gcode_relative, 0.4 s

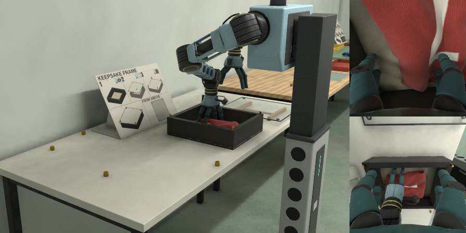R 321 -173 1001, 0 9 -100, -100 0 0, 112, tips 19 -66 131, 19 66 131, -19 66 131, -19 -66 131. L 370 -65 833, 0 1 -100, 14 99 1, 112, tips 19 66 131, 19 -66 131, -19 -65 131, -19 66 131. Base. Camera -575 1591 1446, 54 -79 -30, -82 -57 0

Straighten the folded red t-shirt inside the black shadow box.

T2 G91 G1 X-0.7 Y-2.3 Z0.4
